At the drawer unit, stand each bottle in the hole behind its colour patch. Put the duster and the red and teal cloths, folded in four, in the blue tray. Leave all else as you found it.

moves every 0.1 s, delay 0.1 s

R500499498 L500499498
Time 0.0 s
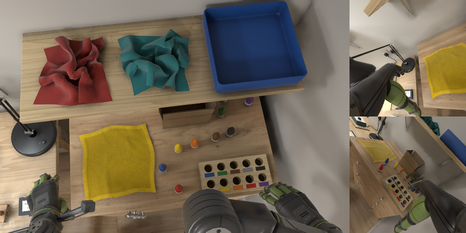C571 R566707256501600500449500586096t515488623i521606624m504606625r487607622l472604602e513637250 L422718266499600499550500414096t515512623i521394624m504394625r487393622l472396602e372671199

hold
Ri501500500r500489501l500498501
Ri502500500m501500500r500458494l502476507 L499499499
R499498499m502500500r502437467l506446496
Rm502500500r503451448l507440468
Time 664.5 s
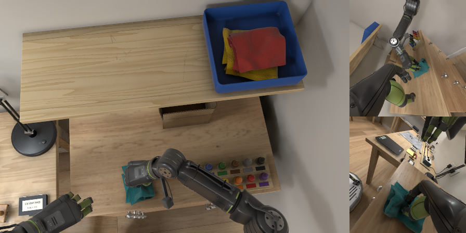C571 R471757280498600496400498491005t514531625i523550626m506552625r490543556l478542551e558707246 L432723258501596529411514457035t515478625i524428625m506428625r490460566l479461559e351682188

R501497499t502516495i498492497
R501492499
R501487499
R501483499
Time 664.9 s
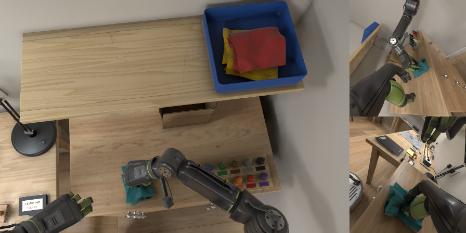C571 R471756280499600496400498491004t514532624i523550626m506552626r490543556l478542551e558707247 L432724258501596529411514457035t515478625i524428625m506428625r490460566l479461559e351682188

R501479500
R500477500t502515496m499493496
R500478500
R500478501
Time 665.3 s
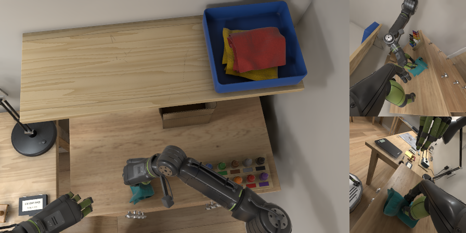C571 R471748281499600496400498491003t514532624i523550626m506552626r490543556l478542551e559704248 L432723258501596529411514457035t515478625i524428625m506428625r490460566l479461559e351682188

R501479500
R501482500
R501487499
R500491499
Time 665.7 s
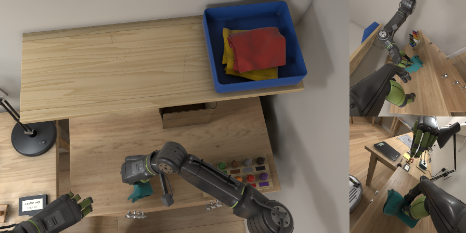C571 R471740281499600496400498491003t514533625i523550626m506552626r490543556l478542551e559700250 L432723258501596529411514457035t515478625i524428625m506428625r490460566l479461559e351682188

R500493500
hold
hold
hold
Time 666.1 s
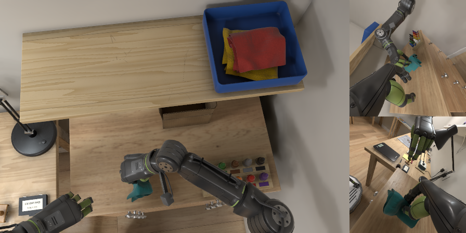C571 R471737281499600496400498491003t514533625i523550626m506552626r490543556l478542551e559699250 L432723258501596529411514457035t515478625i524428625m506428625r490460566l479461559e351682188

hold
hold
R500500498
hold
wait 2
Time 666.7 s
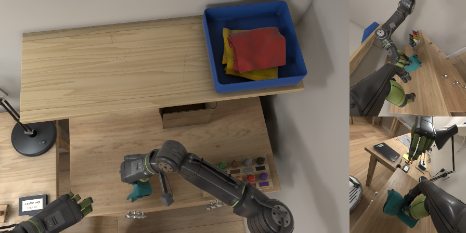C571 R471737281499600496400498491003t514533625i523550626m506552626r490543556l478542551e559700250 L432723258501596529411514457035t515478625i524428625m506428625r490460566l479461559e351682188

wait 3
R501494499500501500500
R502489500501502500500
R504482500502504500500
R505477500503506500500
R506470501504509499500
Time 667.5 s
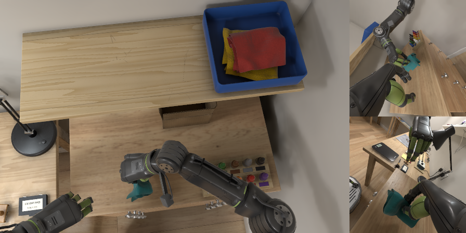C571 R471733281499600497400499494003t514533625i523550626m506552626r490543556l478542551e560698250 L432723258501596529411514457035t515478625i524428625m506428625r490460566l479461559e351682188

R507465501504510499500
R509461500504510500500e511480502
R511461500504511501500
R513462501504511501500
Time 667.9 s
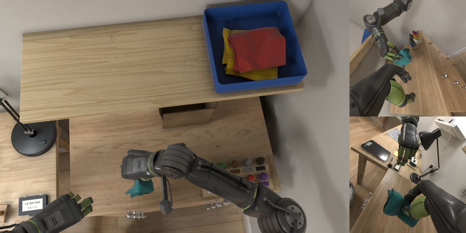C571 R474719282499600504400499508003t514533625i523550626m506552626r490543556l478542551e564691251 L432723258501596529411514457035t515478625i524428625m506428625r490460566l479461559e351682188

R515463501504511501500
R516463501504511502500
R517463501504510502500
R517463501504510502500
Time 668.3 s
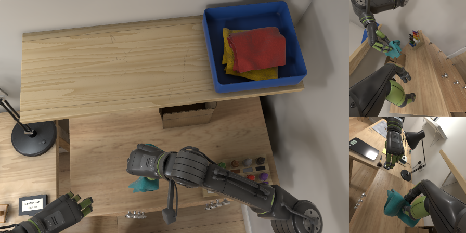C571 R480703283498599510403496524003t513533625i523550626m506552626r490543556l478542551e570684250 L432723258501596529411514457035t515478625i524428625m506428625r490460566l479461559e351682188

R517463501504511502500
R517463501504511502500
R517464501503511502500
R517463502504511502500
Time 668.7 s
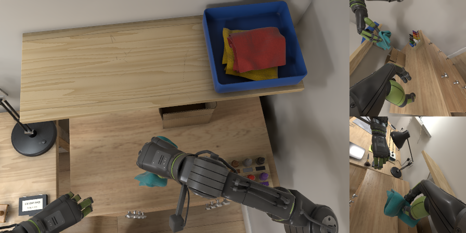C571 R488687285497599516408491539003t513533624i523550626m506552626r490543556l478542551e575677248 L432723258501596529411514457035t515478625i524428625m506428625r490460566l479461559e351682188

R517463502504510502500
R518464502504510502500
R520464503503511503500e508482495
R520465504503511504500
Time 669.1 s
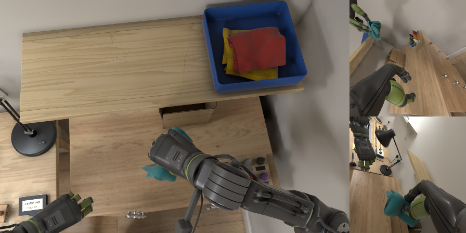C571 R495671286497597522416485552003t513533624i523550626m506552626r490543556l478542551e577670247 L432723258501596529411514457035t515478625i524428625m506428625r490460566l479461559e351682188

R519465505504510504500
R519465505504510503500
R519464504504511503500
R520464504504511504500
